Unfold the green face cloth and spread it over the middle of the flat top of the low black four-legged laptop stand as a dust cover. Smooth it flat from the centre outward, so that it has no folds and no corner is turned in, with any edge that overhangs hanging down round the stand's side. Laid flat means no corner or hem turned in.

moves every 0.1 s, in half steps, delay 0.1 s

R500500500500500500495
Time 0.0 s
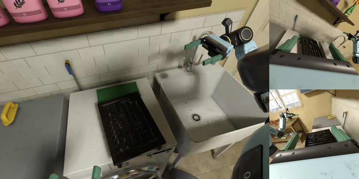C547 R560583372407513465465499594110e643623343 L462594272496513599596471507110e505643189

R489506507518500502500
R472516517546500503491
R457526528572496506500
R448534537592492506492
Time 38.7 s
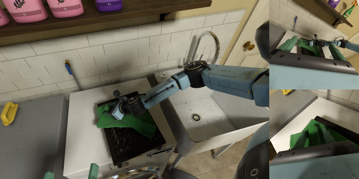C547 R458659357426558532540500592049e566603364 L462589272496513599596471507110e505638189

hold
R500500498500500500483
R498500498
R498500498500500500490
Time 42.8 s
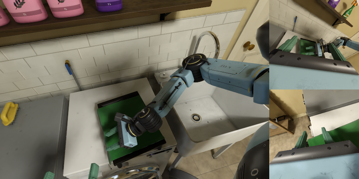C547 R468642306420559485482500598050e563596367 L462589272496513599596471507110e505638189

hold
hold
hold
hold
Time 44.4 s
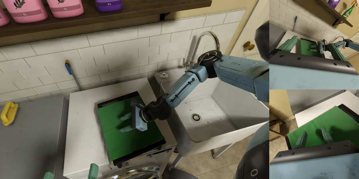C547 R482651334419559502503500600050e587597374 L462589272496513599596471507110e505638189

R530534558500514500500
R525536547500512500500
R513522526
R505508509
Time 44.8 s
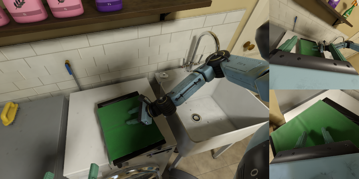C547 R488659346420559510513500599050e593598374 L462589272496513599596471507110e505638189

R500500500
hold
hold
hold
R500502498
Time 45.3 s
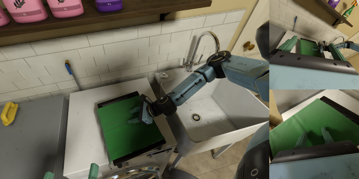C547 R488659346420559511513500599050e594598374 L462589272496513599596471507110e505638189

R500506500
R500510500
R498510500
R500508500
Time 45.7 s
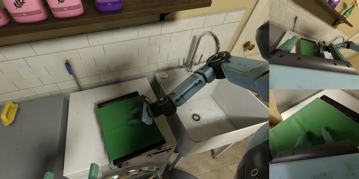C547 R488660346420559510513500599050e593599374 L462589272496513599596471507110e505638189

R502510500
R500500500
hold
hold
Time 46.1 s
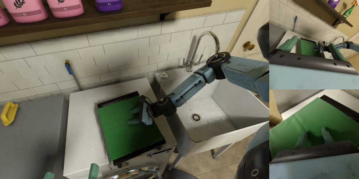C547 R488660346420559510513500599050e593599374 L462589272496513599596472507110e505638189

hold
hold
hold
R509500511
R518500522
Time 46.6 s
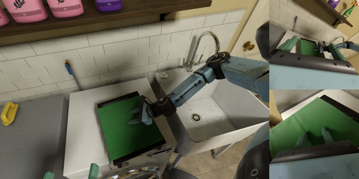C547 R488660346420559510513500599051e593599374 L462589272496513599596471507110e505638189

R522500524
R520500522
R512498515
R508494515
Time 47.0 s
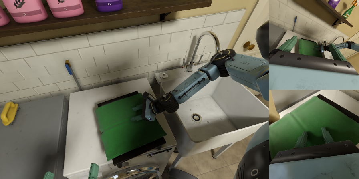C547 R493660351420559511513500599051e599597375 L462589272496513599596471507110e505638189

R512494539
R519498568
R523500581
R525500583
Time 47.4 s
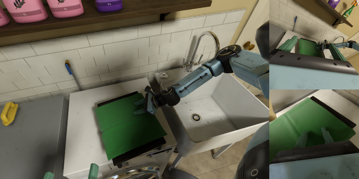C547 R496660362420559511513500599050e602593376 L462589272496513599596471507110e505638189

R525500583
R524496577
R517478550
R508466521498502500500
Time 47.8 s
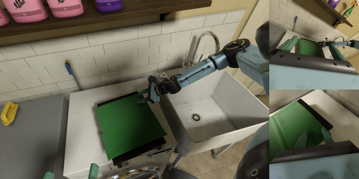C547 R501658379420559510512500599050e609586378 L462589272496513599596471507110e505638189

R501476506
R500492500
hold
hold
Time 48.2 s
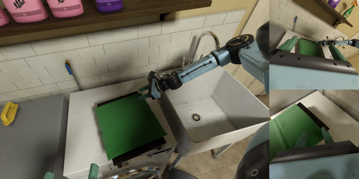C547 R501654380420559511513500599050e610583379 L462589272496513599596471507110e505638189

R482500458502498500500
R465500414502496500500
R459502397500496500500
R458500401500496500500
